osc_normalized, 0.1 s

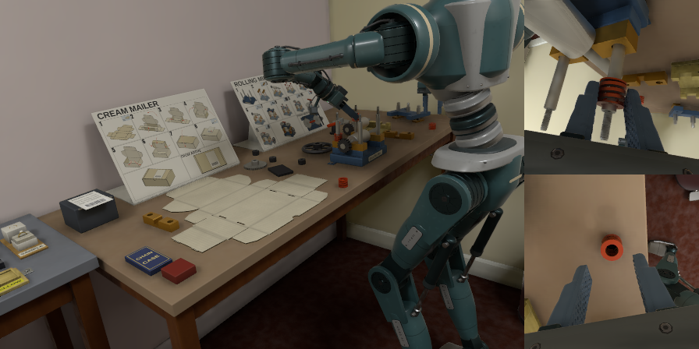R 365 -416 77, -1 0 -100, -96 -29 1, 43. L 410 -9 136, -32 -62 -72, 89 -46 0, 26. Base. Camera -609 1066 471, 79 -51 -34, -57 -81 -10

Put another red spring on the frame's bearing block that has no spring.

[0.000, 0.000, 0.000, 0.000, 0.000, 0.000, 0.22, -0.001, -0.001, -0.062, 0.000, 0.000, 0.000, 0.98, 0.000, 0.000, 0.000]
